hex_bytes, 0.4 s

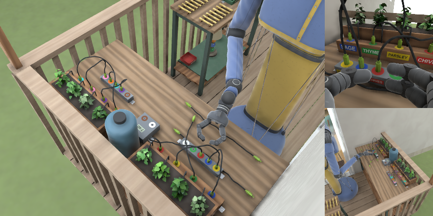R 221 1294 712, -47 29 -83, -87 1 50, 25, tips 0 -25 159, 15 23 160, -15 23 160. Base. Camera 2195, 0 81 58, 100 0 0

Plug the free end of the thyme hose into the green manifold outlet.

7A989C3A177934A7D2D61800800800800800800800800800800800800
